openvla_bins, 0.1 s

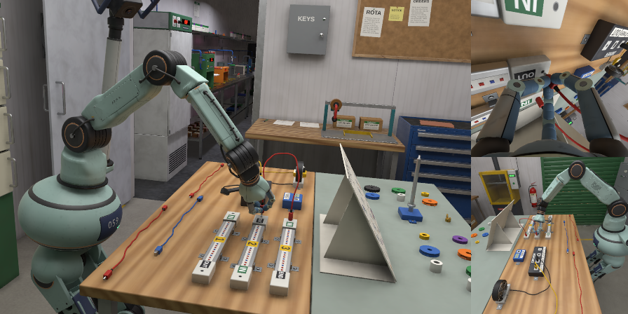R 83 165 1385, 25 65 72, 46 -73 50, 5, tips 0 -7 144, 11 4 145, -12 4 145. Base. Camera 561, 5 -97 -25

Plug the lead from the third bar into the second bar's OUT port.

128 129 128 128 128 128 0 128 128 128 128 128 128 129 128 127 128 128 128
